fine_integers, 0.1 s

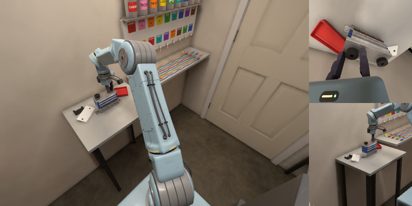R 641 -127 122, 0 1 -100, -60 80 0, 38. Base. Camera -1 128 635, 52 -50 -69, -70 -72 0
64133,-12735,12183,-9920,29785,79,3774,0,0,0

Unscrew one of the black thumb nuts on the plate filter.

64983,-12432,12184,-2699,31343,6,3775,-23,1,0
